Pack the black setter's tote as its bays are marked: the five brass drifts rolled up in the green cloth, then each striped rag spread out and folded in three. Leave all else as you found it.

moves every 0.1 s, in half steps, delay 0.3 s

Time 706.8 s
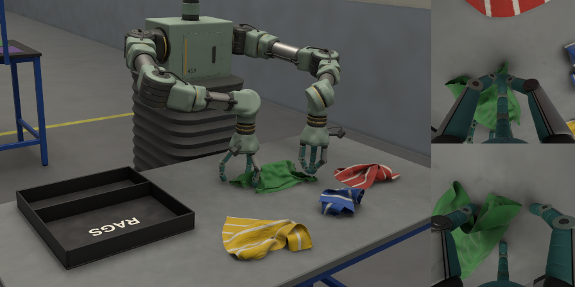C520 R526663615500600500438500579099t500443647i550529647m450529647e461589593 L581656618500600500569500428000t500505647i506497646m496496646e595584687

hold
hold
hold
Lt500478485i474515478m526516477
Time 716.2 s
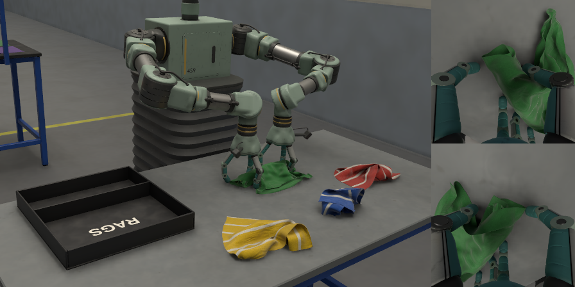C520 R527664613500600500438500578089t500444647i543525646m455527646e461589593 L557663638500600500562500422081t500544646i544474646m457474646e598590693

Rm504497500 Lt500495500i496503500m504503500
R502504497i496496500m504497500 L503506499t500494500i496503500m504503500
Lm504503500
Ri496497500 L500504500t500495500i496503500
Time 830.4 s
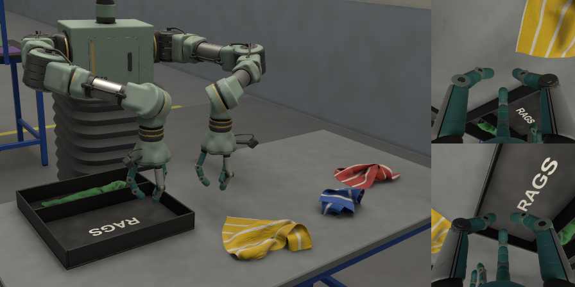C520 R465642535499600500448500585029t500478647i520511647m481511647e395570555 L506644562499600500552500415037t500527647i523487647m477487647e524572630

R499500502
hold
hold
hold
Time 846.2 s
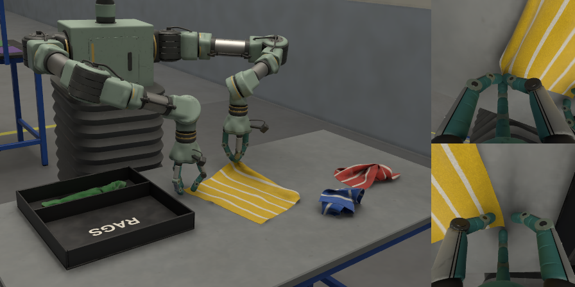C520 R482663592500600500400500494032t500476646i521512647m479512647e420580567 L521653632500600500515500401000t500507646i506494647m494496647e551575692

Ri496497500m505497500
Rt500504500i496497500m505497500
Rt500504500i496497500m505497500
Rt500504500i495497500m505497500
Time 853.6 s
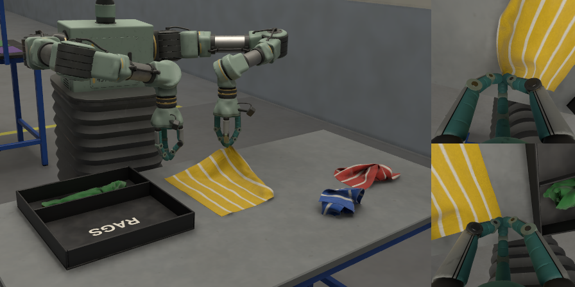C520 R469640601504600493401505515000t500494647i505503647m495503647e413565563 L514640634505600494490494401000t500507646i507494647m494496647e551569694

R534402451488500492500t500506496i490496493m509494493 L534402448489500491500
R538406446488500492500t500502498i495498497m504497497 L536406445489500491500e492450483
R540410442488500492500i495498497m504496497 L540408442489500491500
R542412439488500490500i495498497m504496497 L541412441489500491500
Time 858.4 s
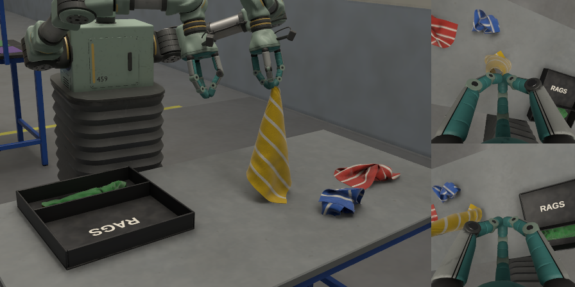C520 R496583565522593470404526511000t500492646i506504647m493503647e412531575 L541583598522593470487472405000t500507646i507494647m494496647e544542682

R496502507501504498500
R495510511504506498500i496498497
R493524522509512494500t500501499i498500498m502498498
R490540530514518490500t500497499i503503499m497501499
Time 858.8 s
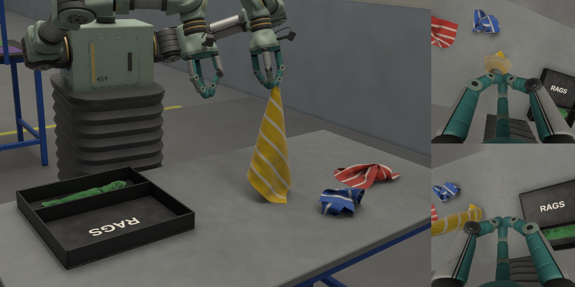C520 R496583565522593470404526511000t500492646i506504647m493503647e412531575 L541583598522593470487472405000t500507646i507494647m494496647e544542682

R489554538519524486500t500493500i507505500m493503500
R489564546522530481500
R488570552525532480500t500493501i507504501m494504501
R488572554525532480500t500494500i506503500m495504500
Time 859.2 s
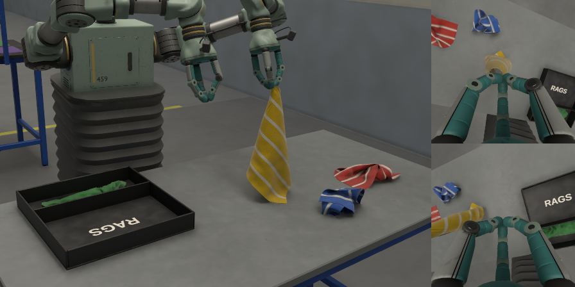C520 R495589569524593474407530521005t500489645i508506646m491504646e411535572 L541583598522593470487472405000t500507646i507494647m494496647e544542682

R488572554526532481500t500496500i504502500
R488572554526532481500t500496500i504502500m496503500e496582466
R487572553526534481500i503501500e495586468
R487574553526534481500t500495500i504502500m496503500e492586471
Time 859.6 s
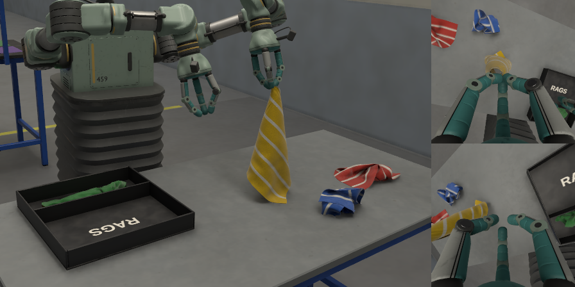C520 R494600577529594481415535539019t500482646i515510646m485508646e410541568 L541583598522593470487472405000t500507646i507494647m494496647e544542682

R487574553525534480500t500497500e492584476
R488572554525532480500t500496500i504502500m497503500
R487572556525532480500
R488570554526532481500t500496500i504502500m497502500 L496496502
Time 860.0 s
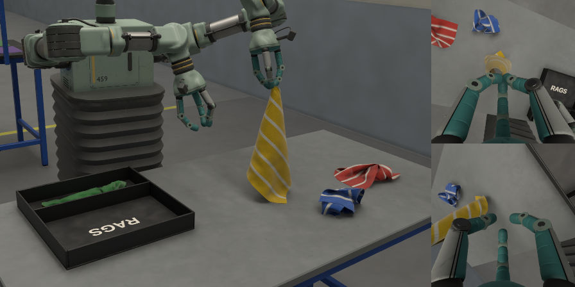C520 R493612585536593488428536559028t500477646i519511646m481511646e408554563 L541583598522593470487472405000t500507646i507494647m494496647e544542682

R489568550524530482500
R491558544521526485500m497501500
R490544534515520488500
R492530523511514490500i501500500
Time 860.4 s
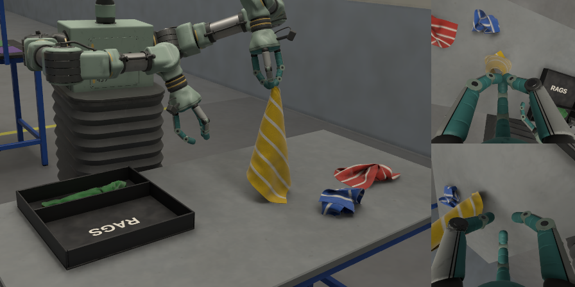C520 R492625595545589494446533578037t500473646i523514647m477513646e407571559 L541583598522593470487472405000t500507646i507494647m494496647e544542682

R494516513506508494500
hold
hold
hold
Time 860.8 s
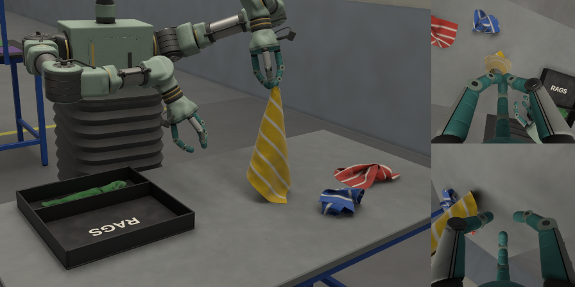C520 R491632600550587496455530585040t500472646i524514647m475514647e406580559 L541583598522593470487472405000t500507646i507494647m494496647e544542683

R493498500499498502500 L494494498500498500500
R487496498499496504500 L489492495500496500500
R476494494497490508500 L480486490496490502500
R464492489495486511500i499499500m501499500 L472482484495484504500
R452492483493480515500i499500500m501500500 L463476476494478506500
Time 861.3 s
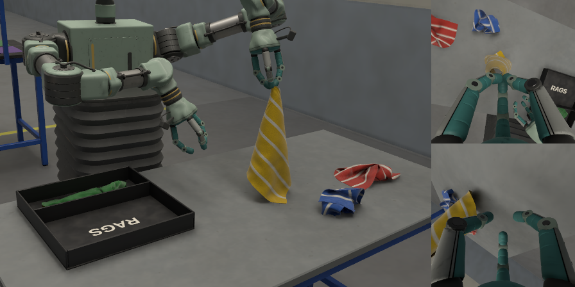C520 R491632600550587496456529585040t500472646i524514647m475514647e406580559 L541583598522593470487472405000t500507646i507494647m494496647e544542682

R444492480492476519500 L456472472495474508500
R440492478491474521500 L453470469495472508500
R440490478493474522500i499499500m501500500 L453470469493472510500
R439490480493472522500t500503499i495497498m505497498 L453470469492472509500
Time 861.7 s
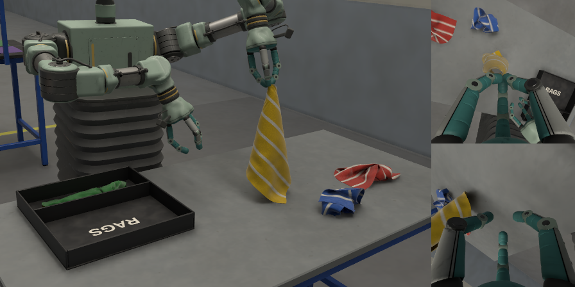C520 R485632598544590498447528580039t500472646i524514647m476514647e402576557 L537581595522593470497470405000t500507646i507494647m494496647e543540678

R439490480491472521500t500499500i500499500m500499500 L453470469492472509500
R439492480491472521500t500500501i501500500m499500500 L453472469493472507500
R439492480491474521500 L451474468493472510500
R444494480493476522500 L450476467493470510500
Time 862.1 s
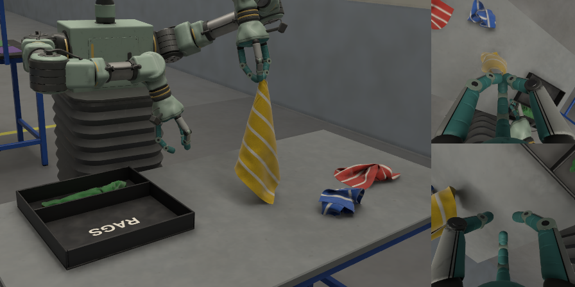C520 R475631594533594500432524569035t500473646i521513646m478513646e397570555 L530576589522593470513466407000t500507646i506494647m494496647e540537671

R450496482495478518500 L448482466492470512500
R456498483496480517500 L445484464492470512500
R461500487497482515500 L444488461491470513500
R464500489498482513500 L441492462491470513500
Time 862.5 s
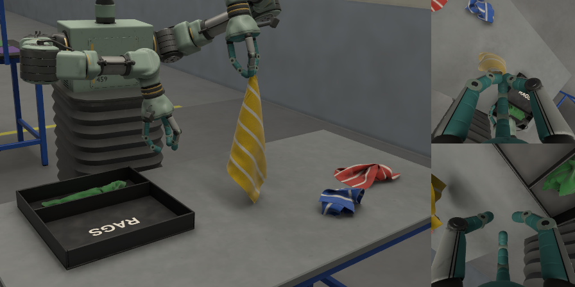C520 R467630591524597499422519559038t500473647i523513646m477513646e394565554 L523573585522593470528464411000t500507646i506494647m494496647e537534666

R467502488498482513500 L443496463491468513500
R467502488498484513500 L441496462491468513500
R467504488498484513500 L442496460490468515500
R467502488498484513500 L442496460490470515500
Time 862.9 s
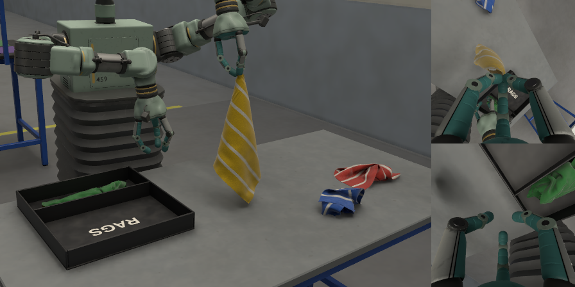C520 R460630588514599500413512548038t500473647i523513646m477513646e391562554 L513571578520593469548463420000t500507646i506494647m494496647e532533656

R469502489498484513500 L443498463490470515500
R470502490500484512500 L446498465491472513500
R474502493500486512500 L453498469492476512500
R480502494499490509500 L465498477493482507500
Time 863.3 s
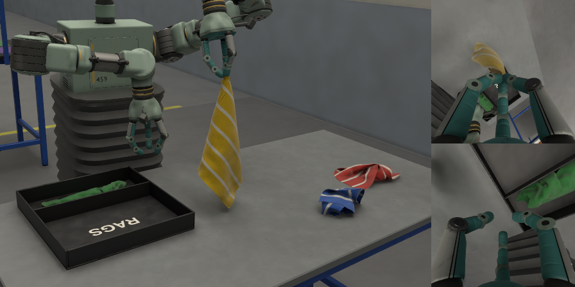C520 R454631586507600500409506540038t500473647i523513646m477513646e389560554 L504571571518593468564464432000t500507646i506494647m494496647e527534648

R486500496 L475496486495488504500
R491498499501496503500 L485498493
R496498499 L493498500499496502500
hold
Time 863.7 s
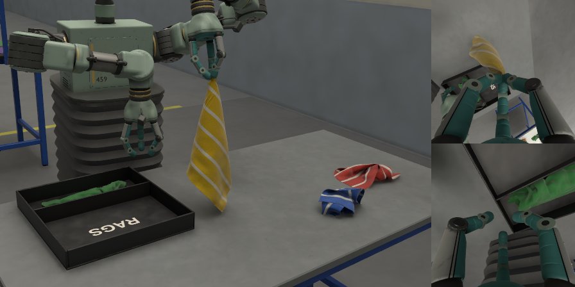C520 R451632584501600500406501534038t500473647i523513646m477513646e389559554 L498571566517593467574466442000t500507646i506494647m494496647e524534643

R499498502
hold
hold
hold
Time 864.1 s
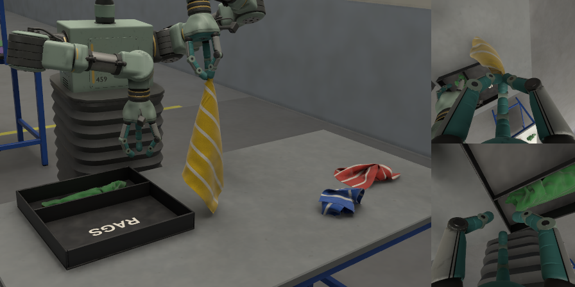C520 R450632584500600501405500532038t500473647i523513646m477513646e388558554 L496571565517593466576466445000t500507646i506494647m494496647e523534642

hold
R501498503
hold
hold
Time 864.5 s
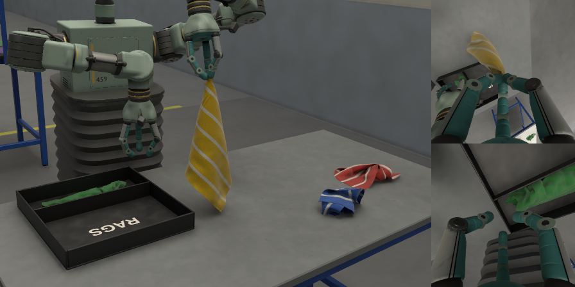C520 R450632584500600501405500532038t500473647i523513646m477513646e388558554 L496571565517593466576466445000t500507646i506494647m494496647e523534642

hold
hold
hold
hold
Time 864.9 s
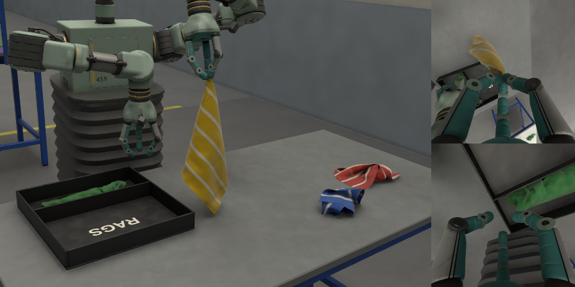C520 R450632584500600501405500532038t500473647i523513646m477513646e389559554 L496571565517593466576466445000t500507646i506494647m494496647e523534642

hold
hold
hold
hold
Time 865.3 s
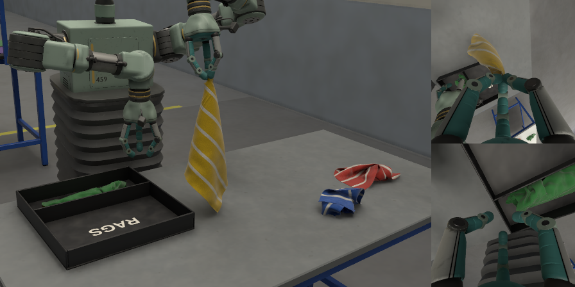C520 R450632584500600501405500532038t500473647i523513646m477513646e389559554 L496571565517593466576466445000t500507646i506494647m494496647e523534642

hold
hold
hold
hold
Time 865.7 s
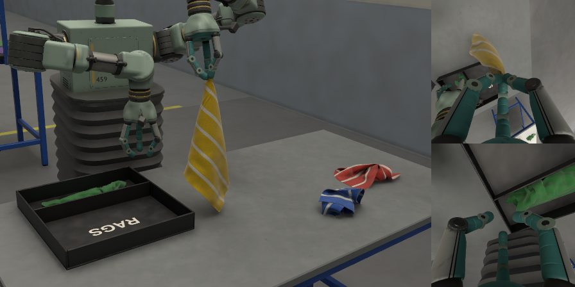C520 R450632584500600501405500532038t500473647i523513646m477513646e389559554 L496571565517593466576466445000t500507646i506494647m494496647e523534642

hold
hold
hold
hold
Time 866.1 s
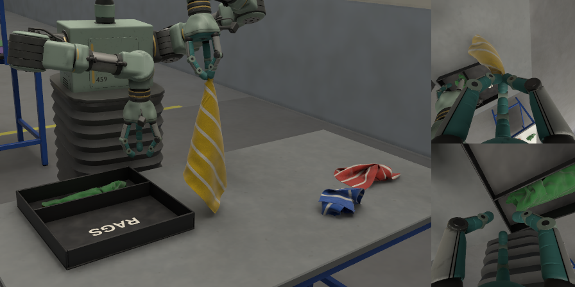C520 R450632584500600501405500532038t500473647i523513646m477513646e389559554 L496571565517593466576466445000t500507646i506494647m494496647e523534642

hold
hold
hold
hold
